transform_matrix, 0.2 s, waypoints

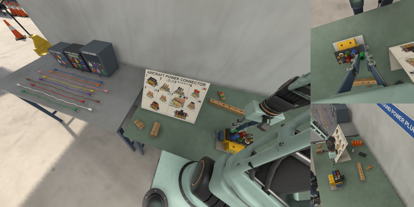R 333 -170 189, 0 1 -100, 0 100 1, 19. Base. Camera -11 160 699, 55 20 -81, 33 -94 0
matrix: -1.000 -0.002 -0.004 0.333 -0.002 1.000 0.012 -0.170 0.004 0.012 -1.000 0.189; gripper: 0.019
base: 0.000 0.000 0.000

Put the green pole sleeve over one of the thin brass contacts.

matrix: -1.000 -0.001 -0.005 0.332 -0.001 1.000 0.004 -0.220 0.005 0.004 -1.000 0.195; gripper: 0.014
